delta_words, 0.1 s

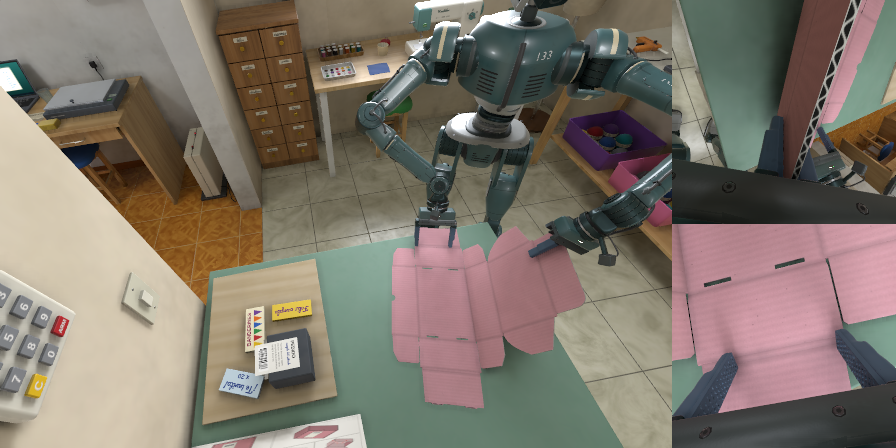R 258 909 631, -5 88 -47, -99 0 11, 100. L 467 743 466, -53 85 5, -84 -53 9, 4. Base. Camera 1727, -6 78 63, 100 8 0

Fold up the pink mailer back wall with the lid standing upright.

R down 12 away 1 tipaway 1 ccw 1 tipright 1 L left 1 down 1 near 1 tipaway 0 close 4 B500500500
